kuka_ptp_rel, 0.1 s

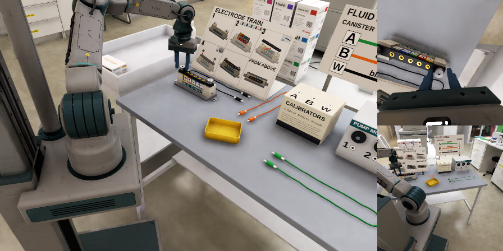R joints -91 60 -69 86 57 74 136, 413 456 85, 0 0 -100, -86 52 0, 34. Torso joints 534. Base. Camera 162 -617 637, 21 75 -62, 97 -23 4

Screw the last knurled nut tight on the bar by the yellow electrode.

PTP_REL {A1 0.53, A2 -1.07, A3 1.62, A4 0.02, A5 -1.46, A6 -1.05, A7 -9.86}
